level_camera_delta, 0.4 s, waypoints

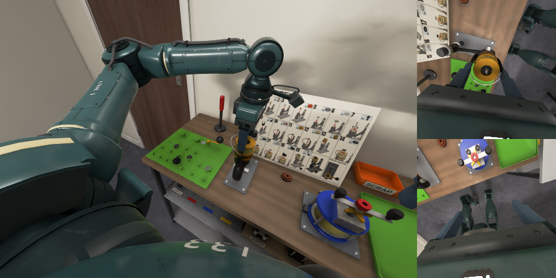R 296 166 52, 0 100 0, 80 0 -60, 110. L 109 267 318, 0 100 1, -51 1 -86, 66. Base. Head 37 40. Camera 483, 0 64 77, 100 0 0

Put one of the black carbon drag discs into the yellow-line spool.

R500500500 L456478528500466500469 B500500500 E499500
